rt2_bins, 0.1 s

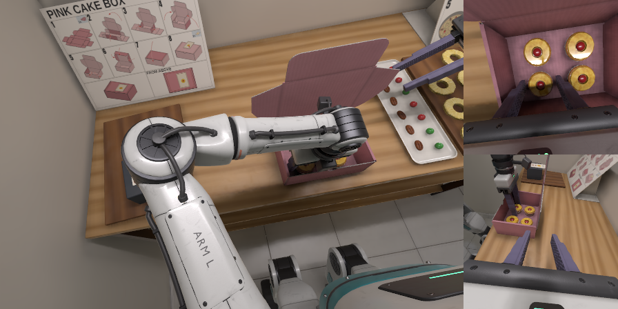R 536 -202 162, 1 82 -57, 100 -1 0, 48. L 409 52 20, 14 0 -99, 0 -100 0, 70. Base. Camera 209 248 627, 41 0 -91, -17 -98 -8

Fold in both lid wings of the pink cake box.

0 128 128 128 128 128 128 159 128 128 142 128 128 128 115 128 128 128
